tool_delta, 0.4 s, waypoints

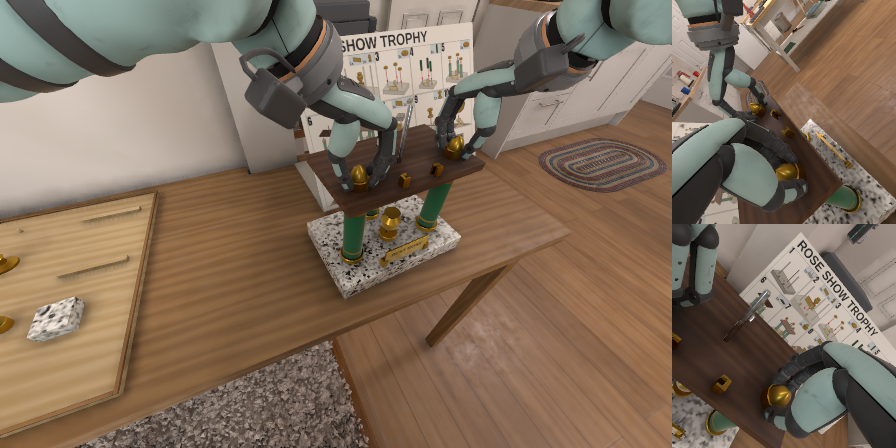R 162 178 301, 1 100 -1, -37 1 93, 16, tips 10 25 103, 21 54 105, 4 53 104. L 27 178 233, -1 100 0, -90 -1 -43, 15, tips 15 -25 104, 20 -52 104, 4 -54 104. Base. Head 0 21. Camera 367, 0 74 67, 100 0 0

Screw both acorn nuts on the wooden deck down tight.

R500501498499501555486t505514496i498493498m501494498 L498499499501500547486t498487496i499505499m501505499 B500500500
